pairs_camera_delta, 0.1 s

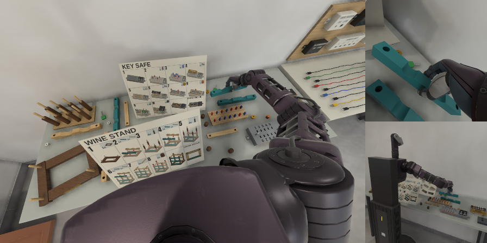R 289 -201 748, 1 45 89, -30 -85 43, 19, tips 13 24 104, 20 55 105, 5 56 105, -8 34 48, -18 34 44. Base. Camera 644, 0 -45 -89

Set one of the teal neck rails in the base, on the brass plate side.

position x=-15 y=-18 z=-53 rotation rx=-0.6 ry=-2.5 rz=-4.9 grip=-15 thumb thumb_x=+1 thumb_y=+16 thumb_z=-5 index index_x=-1 index_y=-10 index_z=-3 middle middle_x=+0 middle_y=-7 middle_z=-2 ring ring_x=+0 ring_y=+1 ring_z=-1 little little_x=+0 little_y=+0 little_z=+0 | base forward=+0 left=+0 turn_left=+0.0
